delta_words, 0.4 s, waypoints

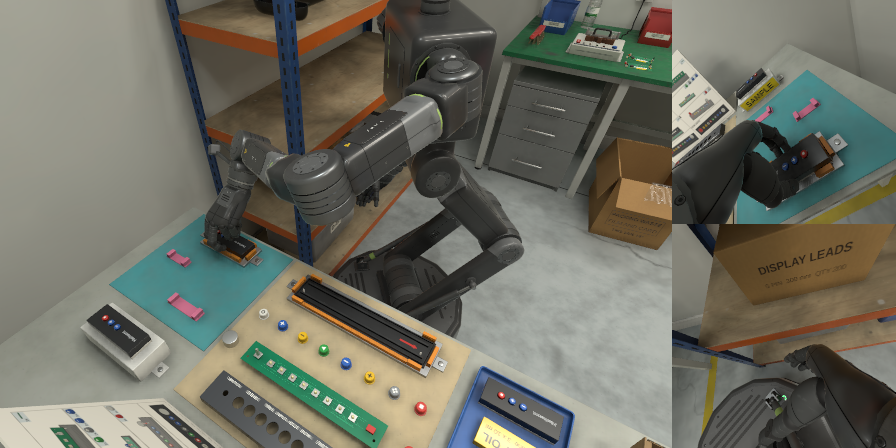R 114 994 1188, -29 66 -69, -50 51 70, 96, tips 15 -12 123, 21 106 124, 4 106 125, -13 107 122, -28 104 102. L -261 665 669, 0 100 0, 55 0 83, 38, tips 14 -19 124, 24 -72 125, 6 -72 125, -10 -43 56, -22 -41 51. Base. Camera 1502, -1 68 73, 100 1 0

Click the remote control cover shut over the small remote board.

R right 0t500500500 L up 9 tipaway 0 open 5t500504500i500497500m500497500r500500500l501500501 B500500500
